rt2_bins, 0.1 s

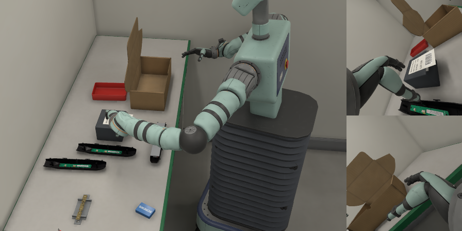R 412 -250 90, 29 96 -1, 95 -29 -9, 81, tips 13 -10 103, 18 89 104, 3 90 105. L 510 385 118, 28 -21 -94, -70 62 -35, 76, tips 13 5 104, 18 -83 105, 3 -83 105. Base. Camera -206 1516 1270, 29 -71 -64, -93 -38 0

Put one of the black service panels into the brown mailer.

0 128 128 128 128 128 128 0 128 128 128 128 128 128 128 128 128 129 134 125 141 130 110 17 128 128 128 128 128 128 128 128 128 128 128 128
